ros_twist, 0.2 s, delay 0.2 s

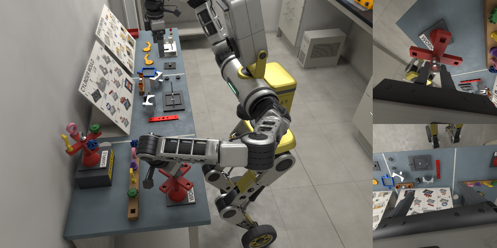R 360 -181 362, 0 0 -100, 0 100 0, 110. L 418 268 144, -35 -26 -90, 59 -81 0, 27. Base. Camera 511 887 915, -17 -72 -67, -96 26 -4

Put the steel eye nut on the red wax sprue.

right_twist: {linear: {x: 0.000, y: 0.000, z: 0.000}, angular: {x: 0.00, y: 0.00, z: 0.00}}
right_gripper: {position: 0.110}
left_twist: {linear: {x: 0.000, y: 0.000, z: 0.000}, angular: {x: 0.00, y: 0.00, z: 0.00}}
left_gripper: {position: 0.038}
cmd_vel: {linear: {x: 0.000, y: 0.000}, angular: {z: 0.00}}
